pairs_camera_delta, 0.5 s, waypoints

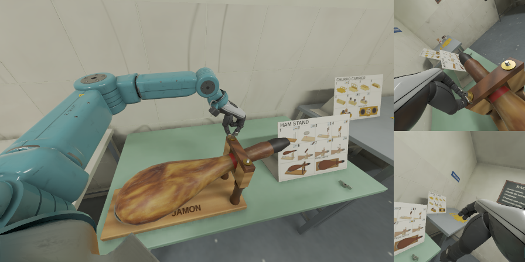R 590 111 233, 25 26 93, 72 -69 0, 90, tips 15 -6 124, 21 99 125, 4 99 125. L 132 8 516, 0 80 60, -97 15 -19, 0, tips 14 -38 123, 15 -61 125, 7 -43 68. Base. Head 33 37. Camera 615, 0 -79 -61

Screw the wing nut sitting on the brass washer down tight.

R: position x=+1 y=+2 z=-2 rotation rx=+0.1 ry=+0.0 rz=+0.1 thumb thumb_x=+0 thumb_y=+0 thumb_z=+0 index index_x=+0 index_y=+0 index_z=+0 middle middle_x=+0 middle_y=+0 middle_z=+0 | L: position x=+1 y=+0 z=-2 rotation rx=+0.2 ry=+1.8 rz=+1.2 grip=+6 thumb thumb_x=+2 thumb_y=+6 thumb_z=+1 index index_x=+0 index_y=-3 index_z=+1 middle middle_x=+0 middle_y=+0 middle_z=+4 | base forward=+0 left=+0 turn_left=+0.0
